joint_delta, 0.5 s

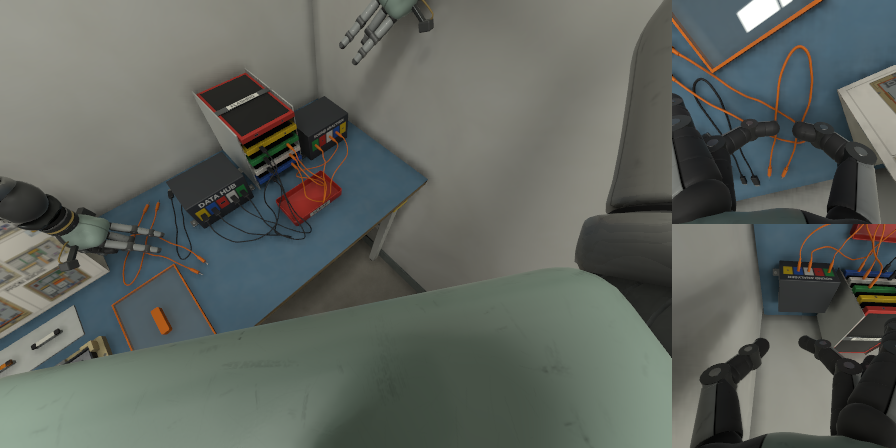R joints 120 27 -125 60 -53 34 5, 773 -230 359, 38 29 -88, -62 78 -1, 33, tips 0 -26 145, 23 102 129, 0 25 147, -23 98 133. L joints 103 72 -124 92 -67 6 18, 467 500 62, 0 -6 -100, 2 100 -6, 12, tips 0 18 129, 23 -103 129, 0 -12 130, -23 -101 130. Torso joints 791. Base. Camera 120 -11 659, 47 -9 -88, -19 -98 0

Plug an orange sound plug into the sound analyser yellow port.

R500500500500500500500501t500500500i500500500m500501500r500504496 L452485497484551491503499t500498500i500500500m500498501r500499499
